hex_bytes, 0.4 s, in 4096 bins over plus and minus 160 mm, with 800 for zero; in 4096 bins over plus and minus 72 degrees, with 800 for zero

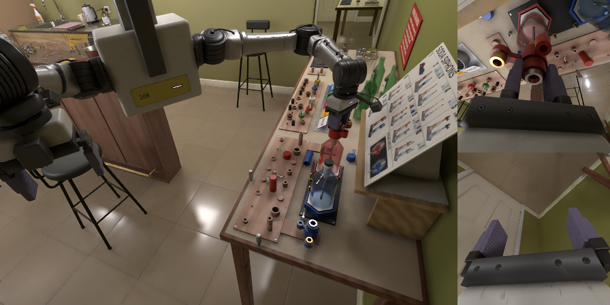R -301 266 287, 0 100 0, 90 0 44, 94. L 322 502 706, 0 100 0, -83 0 -56, 34. Base. Camera 751, -7 65 76, 99 10 0

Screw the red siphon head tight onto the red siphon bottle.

8008008008008008000007FF8017FB8008009767B8800800800
